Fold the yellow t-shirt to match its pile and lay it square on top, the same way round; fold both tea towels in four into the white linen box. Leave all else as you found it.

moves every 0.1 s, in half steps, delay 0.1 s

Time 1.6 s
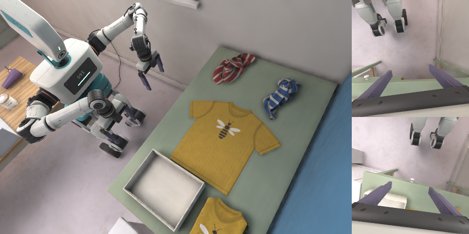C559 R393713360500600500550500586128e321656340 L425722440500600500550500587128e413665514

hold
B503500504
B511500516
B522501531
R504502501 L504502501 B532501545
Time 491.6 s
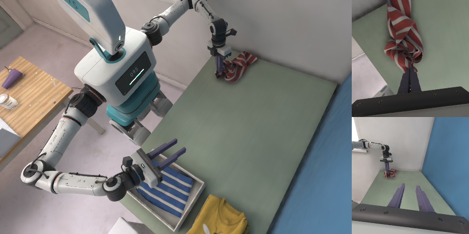C559 R466680322573531561564500423039e343659296 L515729448498599487559490420003e486666526

L504452472484496502500
L504454472484496502500
L505464476488496503500
L504474483492496502500
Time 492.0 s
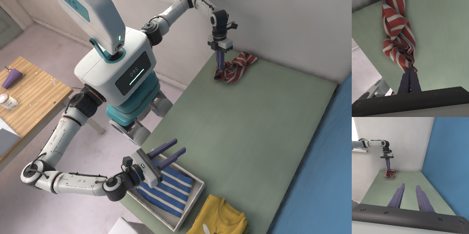C559 R466680322573531561564500423039e343659296 L516719442497597476562483423003e486665525

L502486489
hold
hold
hold
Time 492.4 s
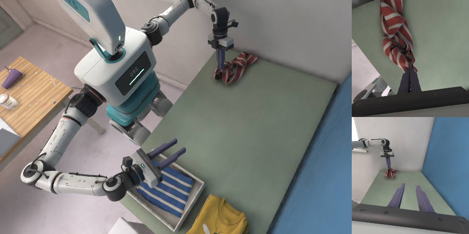C559 R466680322573531561564500423039e343659296 L516717441497597475562482424003e487665525

hold
hold
L500502502
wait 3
L498482492494498501500
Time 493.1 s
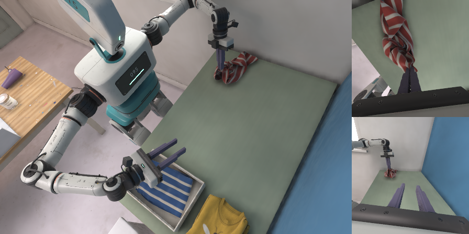C559 R466680322573531561564500423039e343659296 L516717441497597475562482424003e486665525

L498458482490498502500
L500436473487496505500
L500420465483494506500
L501414461483494506500
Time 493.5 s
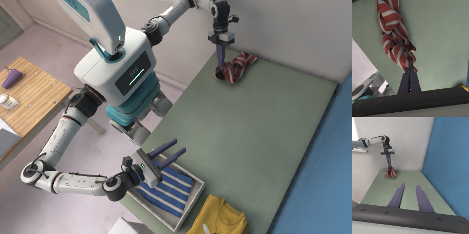C559 R466680322573531561564500423039e343659296 L516704436495594465566476428003e488664524

L501416461483494506500
L502418458481494507500e516484480
L502418456481494507500e516478480
L501418454481494507500
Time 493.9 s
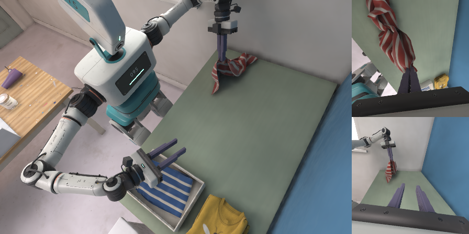C559 R466680322573531561564500423039e343659296 L516685426493588453570471435003e493660519

L501420454481494507500
L503422452483496506500
L502422450485496506500
L502422450487496505500
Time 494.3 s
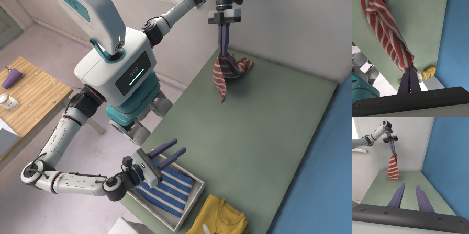C559 R466680322573531561564500423039e343659296 L517667416490581442574467441003e498655511

L504424450487496505500
L503426446487496507500
L505426443487496507500
L507428443487496507500e513464454
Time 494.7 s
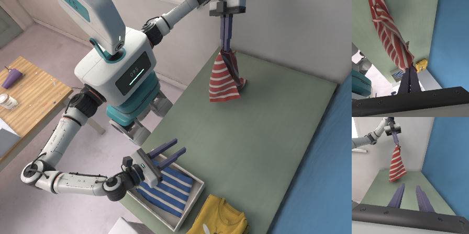C559 R466680322573531561564500423039e343659296 L518651404488575435577466446003e503649500

L507428443487496505500
L506428441487496505500
L506430439487496507500
L508432438487496507500
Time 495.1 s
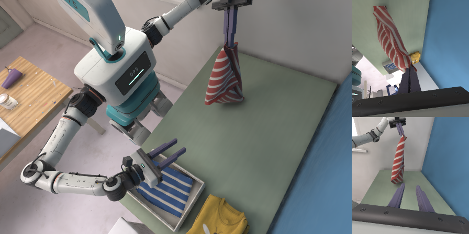C559 R466680322573531561564500423039e343658296 L519635391485568428580465451003e505641488

L507430437487496507500
L507432435487496505500e496460439
L509436434489496505500e488462443
L508448447489496505500
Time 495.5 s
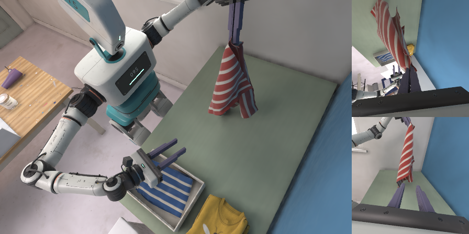C559 R466680322573531561564500423039e343659296 L521620376483561422583466455003e505632474

L505464462493496504500
L504480483
L501494496
L500500500498500500500
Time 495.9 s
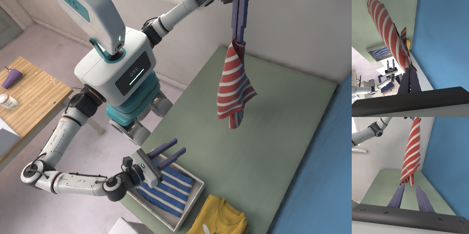C559 R466680322573531561564500423039e343659296 L521615371484558420584466458003e503630468

L502500501498500500500
hold
L500500500
hold
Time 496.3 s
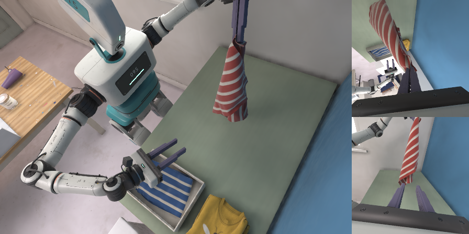C559 R466680322573531561564500423039e343659296 L522615371483557420584466458003e504630469

hold
hold
hold
hold
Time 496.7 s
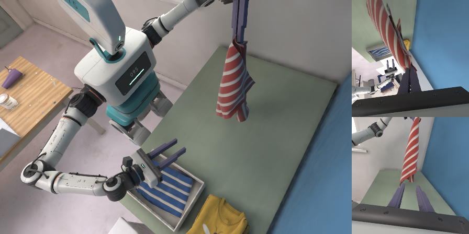C559 R466680322573531561564500423039e343659296 L522615371483557420584466458003e504630469

hold
hold
hold
hold
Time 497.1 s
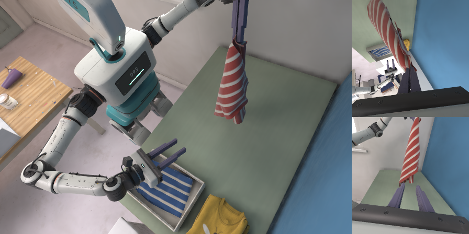C559 R466680322573531561564500423039e343659296 L522615371483557420584466458003e504630469

hold
hold
hold
hold
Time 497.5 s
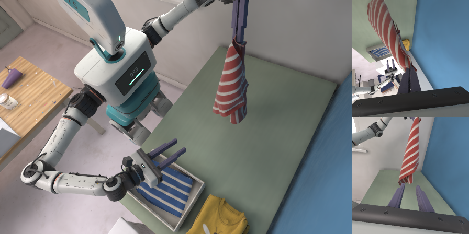C559 R466680322573531561564500423039e343659296 L522615371483557420584466458003e504630469

hold
hold
hold
hold
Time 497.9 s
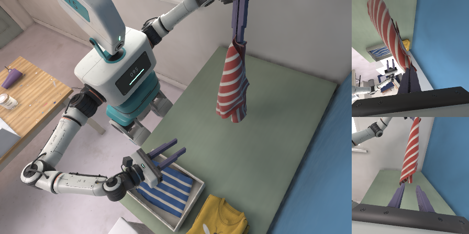C559 R466680322573531561564500423039e343659296 L522615371483557420584466458003e504630469

hold
hold
hold
hold
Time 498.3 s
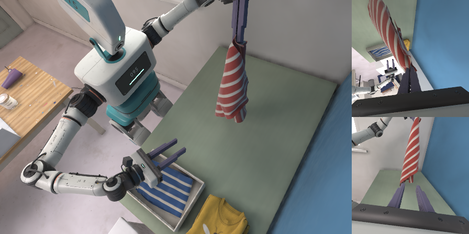C559 R466680322573531561564500423039e343659296 L522615371483557420584466458003e504630469

hold
hold
hold
hold
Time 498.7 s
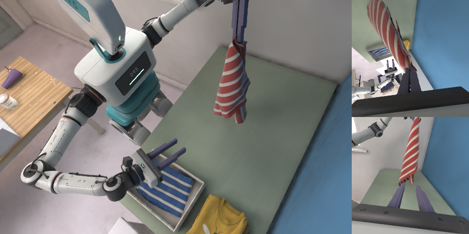C559 R466680322573531561564500423039e343659296 L522615371483557420584466458003e504630469

hold
hold
hold
hold
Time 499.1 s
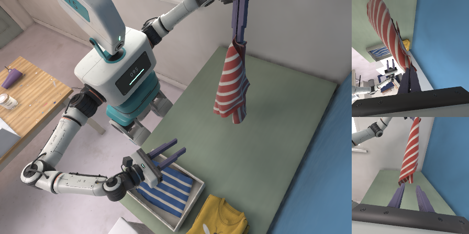C559 R466680322573531561564500423039e343659296 L522615371483557420584466458003e504630469

hold
hold
hold
hold
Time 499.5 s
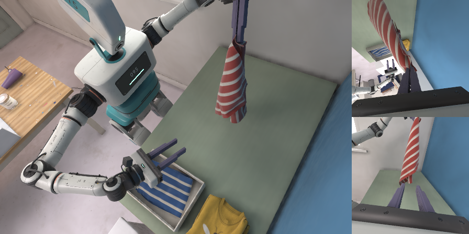C559 R466680322573531561564500423039e343659296 L522615371483557420584466458003e504630469

hold
hold
hold
hold
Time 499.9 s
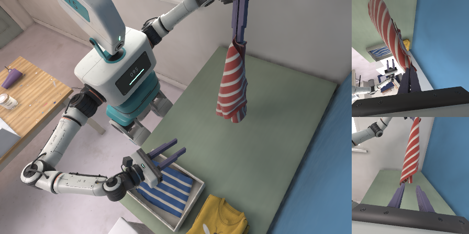C559 R466680322573531561564500423039e343659296 L522615371483557420584466458003e504630469

hold
hold
hold
hold
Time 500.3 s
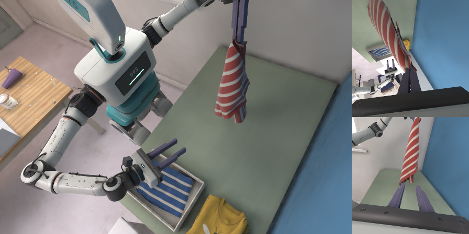C559 R466680322573531561564500423039e343659296 L522615371483557420584466458003e504630469

hold
hold
hold
hold
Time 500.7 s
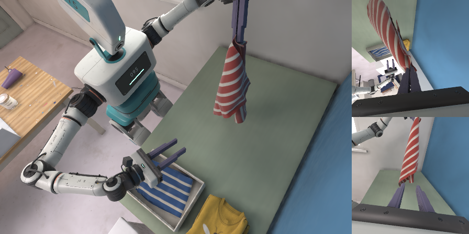C559 R466680322573531561564500423039e343659296 L522615371483557420584466458003e504630469

hold
hold
hold
hold
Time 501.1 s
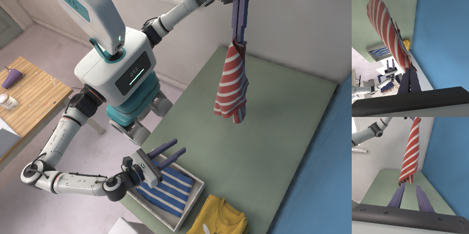C559 R466680322573531561564500423039e343659296 L522615371483557420584466458003e504630469

hold
hold
hold
hold
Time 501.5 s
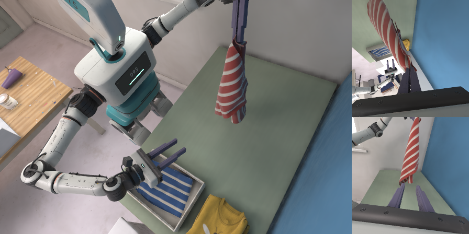C559 R466680322573531561564500423039e343659296 L522615371483557420584466458003e504630469

hold
hold
hold
L500500500499494502500
L500500500499486506500
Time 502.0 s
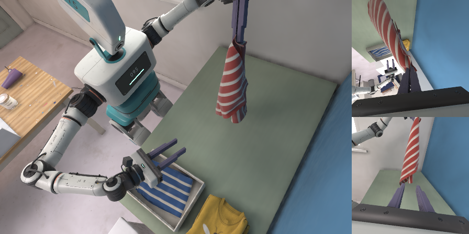C559 R466680322573531561564500423039e343659296 L522615371484557420584466459003e504630470

L502500500498480511500
L501498498497474513500
L501500498497472513500
L502500500497472513500
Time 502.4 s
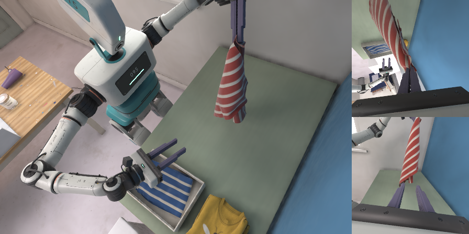C559 R466680322573531561564500423039e343659296 L522615371493555417593472474003e504632475

L502498500497472515500
L501500498497474515500
L504500499497474513500e493490520
L504500499497472513500
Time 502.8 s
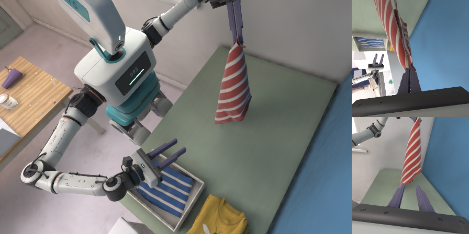C559 R466680322573531561564500423039e343659296 L522615371505553416598483495003e503631480

L502498500497472515500
L501498498497472515500
L501500498499472513500
L502500500499472513500
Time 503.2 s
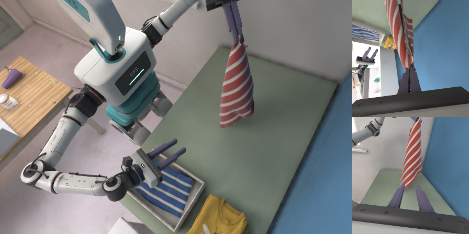C559 R466680322573531561564500423039e343659296 L523615370518553417598493517003e501628482

L502500500497472515500
L501500498497472515500
L501500498497472513500
L501500498495472514500
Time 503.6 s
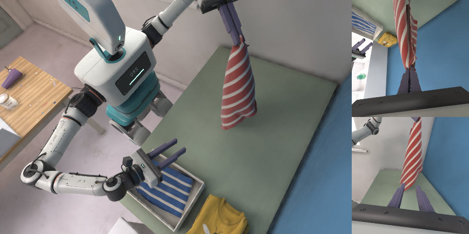C559 R466680322573531561564500423039e343659296 L523615370529554421593504538003e499625481

L502500500493472512500e488482503
L502500500490472511500
L502498500488472511500
L501500498489474513500
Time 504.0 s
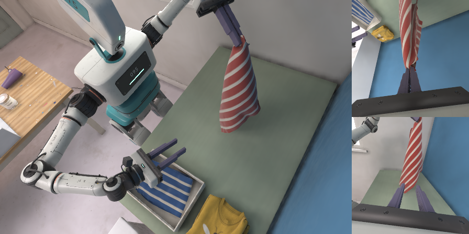C559 R466680322573531561564500423039e343658296 L524615370541552425582515556003e497622482

L501502498491474513500
L502500500490472511500
L502498500490472511500
L502500500489472513500
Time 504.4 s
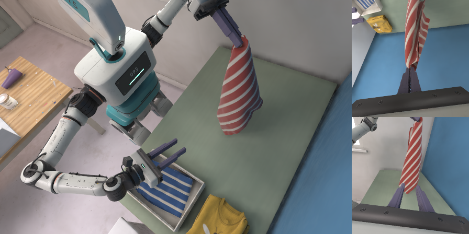C559 R466680322573531561564500423039e343658296 L524615369552551431566527570003e495619479

L501500498489474513500e485480487
L501500498490474511500
L501500498490472511500
L504500499488472511500
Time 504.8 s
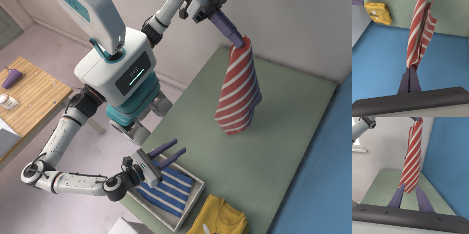C559 R466680322573531561564500423039e343659296 L525615369561550439548538579003e492615476

L504500499488472511500
L502500500491472513500
L500498498491474513500
L501500498490474511500
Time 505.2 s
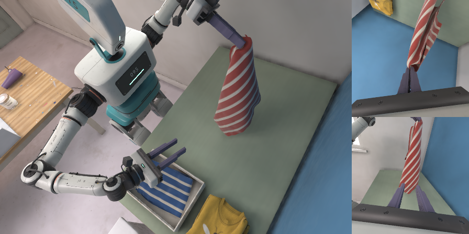C559 R466680322573531561564500423039e343659296 L525615369568552448526549583003e490611470

L502500500492478508500
L500500500493484506500
hold
hold
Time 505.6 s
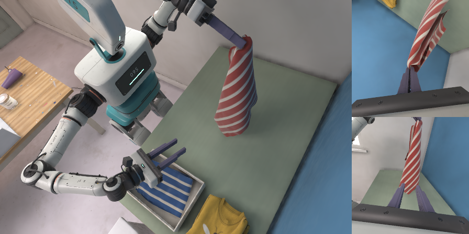C559 R466680322573531561564500423039e343659296 L525615368572553456511555583003e488609466

hold
hold
hold
hold
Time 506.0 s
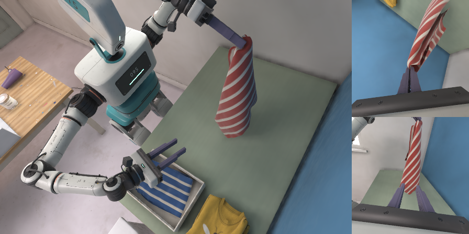C559 R466680322573531561564500423039e343659296 L525615368572553455511554583003e488609466

hold
hold
hold
hold
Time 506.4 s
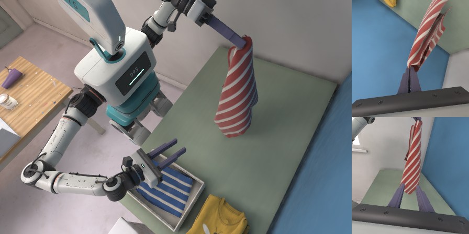C559 R466680322573531561564500423039e343659296 L525615368572553455511554583003e488609466

hold
hold
hold
hold
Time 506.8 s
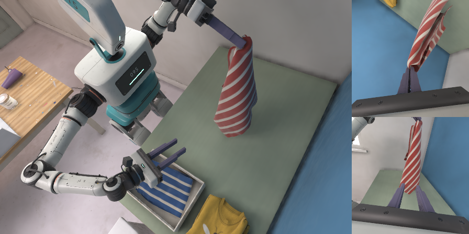C559 R466680322573531561564500423039e343659296 L525615368572553455511554583003e488609466

hold
hold
hold
hold
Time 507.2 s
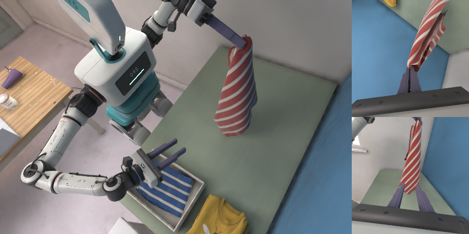C559 R466680322573531561564500423039e343659296 L525615368572553455511554583003e488609466

hold
hold
hold
hold
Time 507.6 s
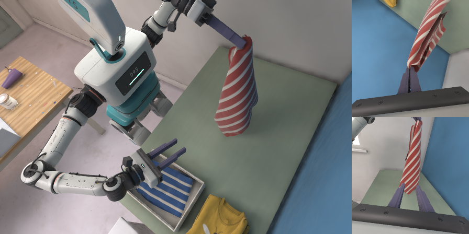C559 R466680322573531561564500423039e343659296 L525615368572553455511554583003e488609466

hold
R502494518500504500500
R507490535500508500500
R511484553500512498500
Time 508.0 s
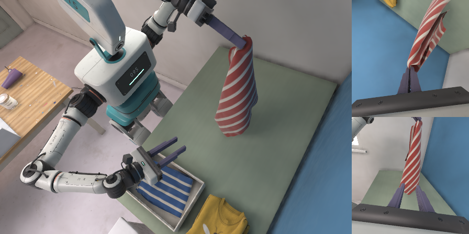C559 R467679326575531558561500421039e342658296 L525615368572553455511554583003e488609466

R516480566501516498500
R519480571501518498500
R523482571501518498497
R527482570501518498500e521442503
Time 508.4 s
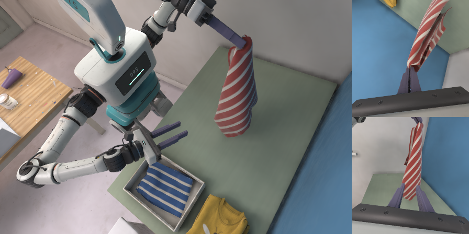C559 R471675341583529548550500414039e341655297 L525615368572553455511554583003e488609466

R531482569501518498500e538402511
R532484564501516498500
R532486556504514499500e565344556
R536486549502518500500e576356574
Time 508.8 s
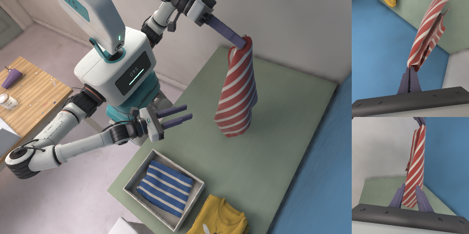C559 R478671355588528538540500408036e353627304 L525615368572553456511554583003e488609466

R543488549500520498500e588380582
R547490548499522496500e594406584
R550490552501522496500e594432582
R552492553501522498500e591452579
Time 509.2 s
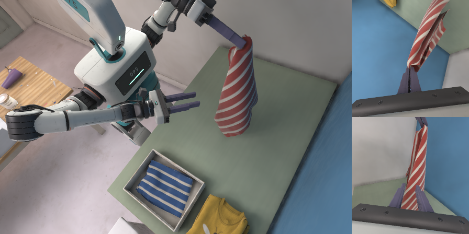C559 R488669367594526523524500403036e373605322 L525615368572553456511554583003e488609466

R554492553500520498497e588470573
R550494544500518498500e573486556
R539498532501514498497e554498536
R521500520e533502519
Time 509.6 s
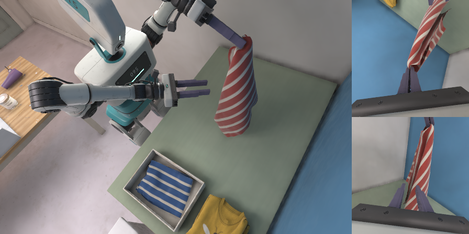C559 R499668376596524510511500401033e389601336 L526615369572553456511554583003e488609466

Re511502503
R500498500
R500500500500500500500
L502500500
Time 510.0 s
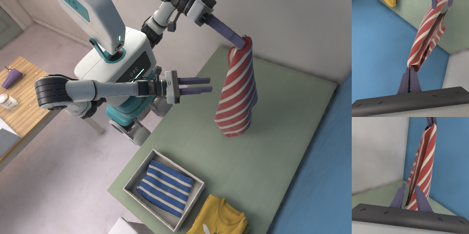C559 R500668377597524510510500400033e390601336 L525615368572553455511554583003e488609466

hold
hold
hold
hold
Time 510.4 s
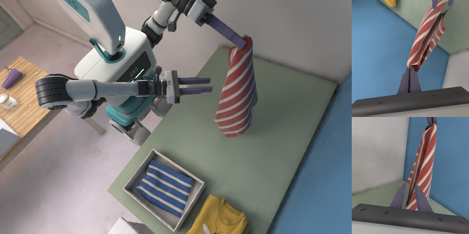C559 R500668377597524510510500400033e390601336 L526615368572553455511554583003e488609466

hold
hold
hold
hold
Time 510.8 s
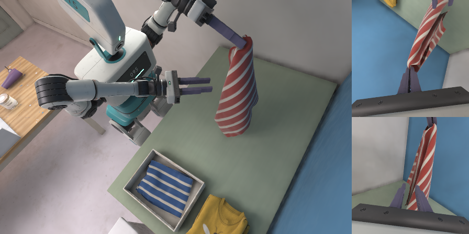C559 R500668377597524510510500400033e390601336 L526615368572553455511554583003e488609466

hold
R506502501e506508492
R515504501500500500497e516512488
R521506501e521512495
R526510504
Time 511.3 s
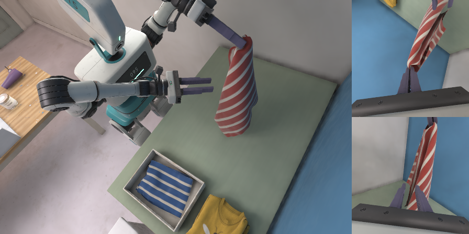C559 R502668377597524509510500400033e393603335 L526615368572553455511554583003e488609466

R528510506
R528510506
R528508504
R530508503
